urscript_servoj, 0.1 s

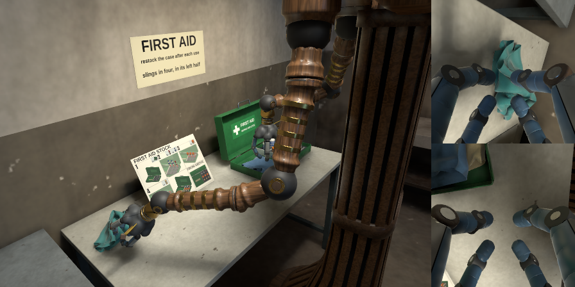R joints 71 44 -125 124 35 -94 -53, 398 -137 998, 0 0 -100, -49 87 0, 45, tips 0 -32 179, 32 0 179, 0 32 179, -32 0 179. L joints -77 -19 94 77 29 -32 -148, 658 602 899, 72 18 -67, 30 80 53, 37, tips 0 28 179, 28 0 179, 0 -28 179, -29 0 179. Torso joints 649. Base. Camera -231 1122 1678, 56 -73 -40, -81 -59 -5
servoj([1.2413, 0.7684, -2.1894, 2.1612, 0.6057, -1.6325, -0.9306]) # right
rq_move(197) # right
set_thumb([0.000, -0.032, 0.179]) # right
set_index([0.032, 0.000, 0.179]) # right
set_middle([0.000, 0.032, 0.179]) # right
set_ring([-0.032, 0.000, 0.179]) # right
servoj([-1.3377, -0.3356, 1.6325, 1.3522, 0.5060, -0.5607, -2.5861]) # left
rq_move(207) # left
set_thumb([0.000, 0.028, 0.179]) # left
set_index([0.028, 0.000, 0.179]) # left
set_middle([0.000, -0.028, 0.179]) # left
set_ring([-0.029, 0.000, 0.179]) # left
set_torso([0.649])
set_base([0.000, 0.000, 0.0000])

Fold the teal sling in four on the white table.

set_middle([0.000, 0.031, 0.179]) # right
servoj([-1.3624, -0.3601, 1.6089, 1.3078, 0.5103, -0.4841, -2.5435]) # left
rq_move(217) # left
set_thumb([0.000, 0.027, 0.178]) # left
set_index([0.026, 0.000, 0.178]) # left
set_middle([0.000, -0.026, 0.178]) # left
set_ring([-0.027, 0.000, 0.178]) # left
set_base([0.000, 0.000, -0.0002])
